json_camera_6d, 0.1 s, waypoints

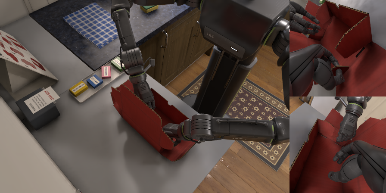R 11 37 916, 1 62 79, 43 71 -56, 27, tips 13 20 105, 20 58 106, 5 60 105, -8 34 56, -18 33 50. L 92 172 877, -15 76 63, 69 53 -48, 0, tips 14 -31 91, 16 -42 89, 6 -39 51, -9 -36 47, -18 -35 43. Base. Camera 841, 2 -57 -82
{"right": {"position": [0.011, 0.037, 0.916], "rotation": [0.904, -0.341, 0.257, 0.427, 0.708, -0.563], "gripper": 0.027, "thumb": [0.013, 0.020, 0.105], "index": [0.020, 0.058, 0.106], "middle": [0.005, 0.060, 0.105], "ring": [-0.008, 0.034, 0.056], "little": [-0.018, 0.033, 0.050]}, "left": {"position": [0.092, 0.172, 0.877], "rotation": [0.703, -0.363, 0.612, 0.695, 0.535, -0.481], "gripper": 0.000, "thumb": [0.014, -0.031, 0.091], "index": [0.016, -0.042, 0.089], "middle": [0.006, -0.039, 0.051], "ring": [-0.009, -0.036, 0.047], "little": [-0.018, -0.035, 0.043]}, "base": [0.000, 0.000, 0.000]}

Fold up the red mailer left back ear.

{"right": {"position": [-0.006, -0.002, 0.911], "rotation": [0.847, -0.405, 0.346, 0.531, 0.604, -0.594], "gripper": 0.023, "thumb": [0.013, 0.021, 0.105], "index": [0.020, 0.057, 0.106], "middle": [0.005, 0.057, 0.105], "ring": [-0.008, 0.034, 0.055], "little": [-0.018, 0.033, 0.050]}, "left": {"position": [0.092, 0.174, 0.879], "rotation": [0.701, -0.379, 0.604, 0.699, 0.534, -0.476], "gripper": 0.001, "thumb": [0.017, -0.049, 0.080], "index": [0.020, -0.027, 0.074], "middle": [0.005, -0.037, 0.053], "ring": [-0.008, -0.035, 0.047], "little": [-0.018, -0.035, 0.043]}, "base": [0.000, 0.000, -0.001]}
